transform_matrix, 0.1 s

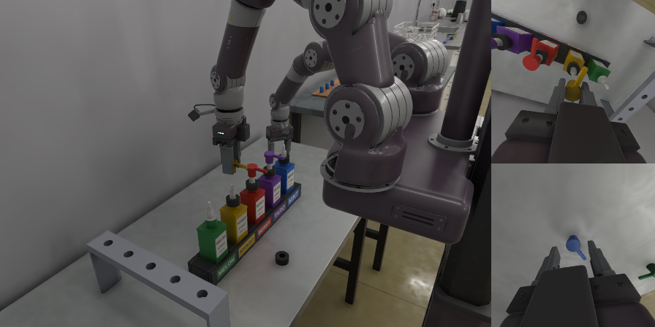R 529 -384 60, 0 0 -100, -61 -79 0, 56. L 403 97 266, 0 1 -100, -19 98 1, 30. Base. Camera -80 731 688, 50 -73 -46, -83 -56 -3
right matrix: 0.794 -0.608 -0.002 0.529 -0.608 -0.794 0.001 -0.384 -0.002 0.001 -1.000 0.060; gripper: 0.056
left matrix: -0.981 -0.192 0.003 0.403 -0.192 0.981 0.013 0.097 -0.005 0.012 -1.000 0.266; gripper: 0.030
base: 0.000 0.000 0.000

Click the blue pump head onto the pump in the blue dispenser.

right matrix: 0.794 -0.608 -0.002 0.529 -0.608 -0.794 0.001 -0.385 -0.002 0.000 -1.000 0.060
left matrix: -0.981 -0.192 0.002 0.403 -0.192 0.981 0.013 0.097 -0.005 0.012 -1.000 0.264; gripper: 0.000
